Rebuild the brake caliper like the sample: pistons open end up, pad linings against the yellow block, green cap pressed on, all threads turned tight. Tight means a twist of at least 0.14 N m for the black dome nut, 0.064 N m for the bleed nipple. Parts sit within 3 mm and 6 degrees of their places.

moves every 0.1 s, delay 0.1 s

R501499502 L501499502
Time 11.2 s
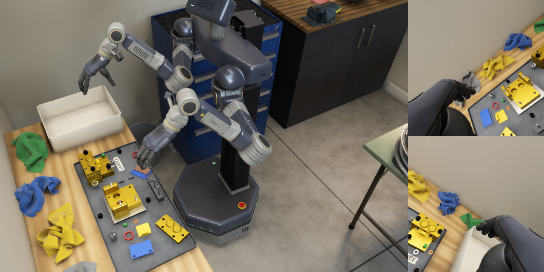C545 R391726550500600500410500457096t515488623i521606624m504606625r487607622l472604602e472724560 L457730461500600500590500543096t515512623i521394624m504394625r487393622l472396602e540728468

R501497502 L501497502
R500492501e499492500 L500491501e499493500
R500485502e500485500 L500484501e500485500
R501478502e499480500 L501478502e500479500
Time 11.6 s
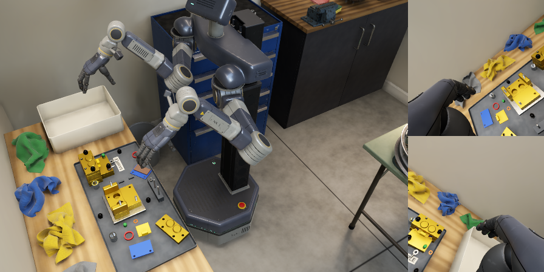C545 R391723550500600500410501457096t515488623i521606624m504606625r487607622l472604602e472722560 L457727461500600500590500543096t515512623i521394624m504394625r487393622l472396602e540727468

R501474502e498476500 L501473502e499476500
R500473502e498475500 L501472502e498476499
R500476502e499477500 L501476502e499478500
R501478501e500478500 L500478501e500479500
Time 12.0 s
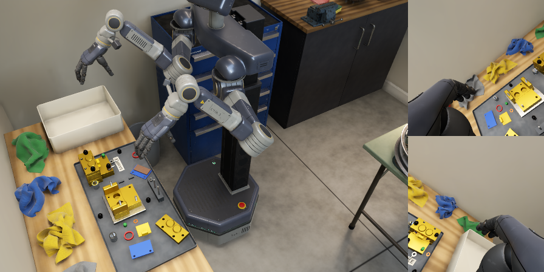C545 R391712550500600500410500457096t515488623i521606624m504606625r487607622l472604602e471712560 L457716461500600500590500543096t515512623i521394624m504394625r487393622l472396602e540716468

R501478501e500478500 L500478501e500479500
R501478502e500479500 L501478502e500479500
R501478502e499479500 L501478502e499480500
R500481502e500481500 L501481502e500482500
